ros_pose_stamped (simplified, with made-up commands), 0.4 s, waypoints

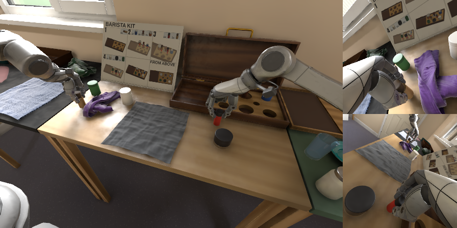R 590 -14 56, 1 -1 -100, 7 100 -1, 17, tips 16 32 134, 25 65 135, 6 66 135, -11 44 62. L 528 553 54, 0 0 -100, -92 -39 0, 20, tips 15 -30 134, 26 -67 136, 7 -66 135, -11 -46 61. Base. Head 17 41. Camera 135 27 431, 71 22 -66, 29 -96 0
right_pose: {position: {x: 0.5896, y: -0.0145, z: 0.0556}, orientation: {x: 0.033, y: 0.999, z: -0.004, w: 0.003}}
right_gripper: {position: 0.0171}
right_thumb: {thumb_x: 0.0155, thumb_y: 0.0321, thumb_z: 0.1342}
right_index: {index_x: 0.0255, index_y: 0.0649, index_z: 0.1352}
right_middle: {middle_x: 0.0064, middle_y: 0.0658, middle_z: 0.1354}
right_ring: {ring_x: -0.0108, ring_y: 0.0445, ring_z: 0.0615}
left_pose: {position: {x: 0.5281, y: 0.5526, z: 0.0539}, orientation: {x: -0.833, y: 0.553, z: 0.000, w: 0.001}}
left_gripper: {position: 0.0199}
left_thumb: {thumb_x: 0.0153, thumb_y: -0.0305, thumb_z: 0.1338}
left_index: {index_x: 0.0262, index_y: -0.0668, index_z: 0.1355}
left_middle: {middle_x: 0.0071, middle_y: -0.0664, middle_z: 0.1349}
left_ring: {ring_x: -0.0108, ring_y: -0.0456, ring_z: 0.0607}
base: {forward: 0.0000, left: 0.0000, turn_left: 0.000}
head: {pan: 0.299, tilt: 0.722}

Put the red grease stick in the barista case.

right_pose: {position: {x: 0.5923, y: -0.0177, z: 0.1008}, orientation: {x: 0.034, y: 0.999, z: -0.004, w: 0.003}}
right_gripper: {position: 0.0020}
right_thumb: {thumb_x: 0.0165, thumb_y: 0.0491, thumb_z: 0.1293}
right_index: {index_x: 0.0243, index_y: 0.0582, index_z: 0.1332}
right_middle: {middle_x: 0.0063, middle_y: 0.0563, middle_z: 0.1319}
right_ring: {ring_x: -0.0108, ring_y: 0.0460, ring_z: 0.0606}
left_pose: {position: {x: 0.5287, y: 0.5524, z: 0.0987}, orientation: {x: -0.833, y: 0.553, z: 0.000, w: 0.001}}
left_gripper: {position: 0.0052}
left_thumb: {thumb_x: 0.0163, thumb_y: -0.0469, thumb_z: 0.1289}
left_index: {index_x: 0.0242, index_y: -0.0576, index_z: 0.1327}
left_middle: {middle_x: 0.0067, middle_y: -0.0600, middle_z: 0.1321}
left_ring: {ring_x: -0.0108, ring_y: -0.0454, ring_z: 0.0610}
base: {forward: -0.0001, left: 0.0000, turn_left: 0.000}
